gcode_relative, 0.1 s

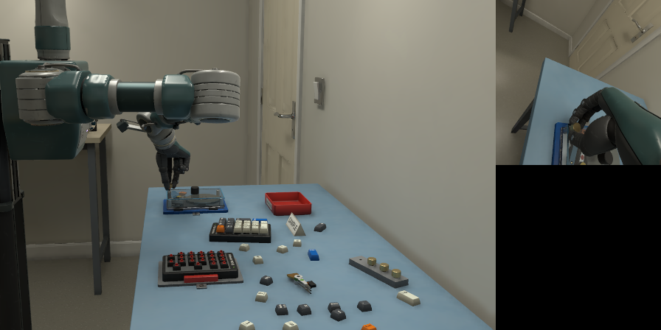R 306 152 905, 1 0 -100, 41 91 0, 7, tips 15 35 124, 24 57 125, 6 57 125, -10 43 56, -22 42 51. Base. Camera 297 -1285 1246, 15 97 -20, 99 -15 1

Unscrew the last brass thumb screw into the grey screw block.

G91 G1 X-0.2 Y0.1 Z1.2 A0.0 B0.0 C0.0 S0.0
